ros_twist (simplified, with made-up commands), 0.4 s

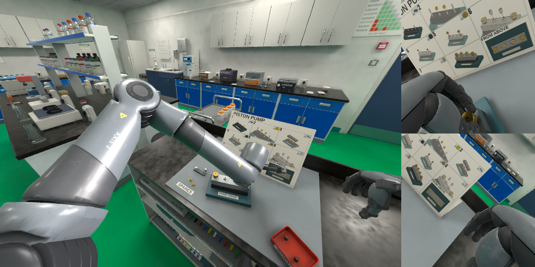R 515 -281 225, 0 0 -100, 100 0 0, 57, tips 17 10 124, 27 83 125, 6 84 125, -16 84 121. L 570 5 110, -10 -5 -99, -98 -17 10, 14, tips 16 -31 123, 25 -60 124, 6 -63 125, -14 -43 57. Base. Camera 133 36 584, 78 34 -52, 40 -92 0

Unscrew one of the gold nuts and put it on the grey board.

right_twist: {linear: {x: 0.000, y: 0.000, z: 0.000}, angular: {x: 0.00, y: 0.00, z: 0.00}}
right_gripper: {position: 0.057}
right_thumb: {thumb_x: 0.000, thumb_y: 0.000, thumb_z: 0.000}
right_index: {index_x: 0.000, index_y: 0.000, index_z: 0.000}
right_middle: {middle_x: 0.000, middle_y: 0.000, middle_z: 0.000}
right_ring: {ring_x: 0.000, ring_y: 0.000, ring_z: 0.000}
left_twist: {linear: {x: 0.003, y: 0.009, z: 0.000}, angular: {x: -0.02, y: 0.03, z: 2.06}}
left_gripper: {position: 0.000}
left_thumb: {thumb_x: 0.000, thumb_y: 0.000, thumb_z: 0.000}
left_index: {index_x: 0.000, index_y: 0.000, index_z: 0.000}
left_middle: {middle_x: 0.000, middle_y: 0.000, middle_z: 0.000}
left_ring: {ring_x: 0.000, ring_y: 0.000, ring_z: 0.000}
cmd_vel: {linear: {x: 0.000, y: 0.000}, angular: {z: 0.000}}
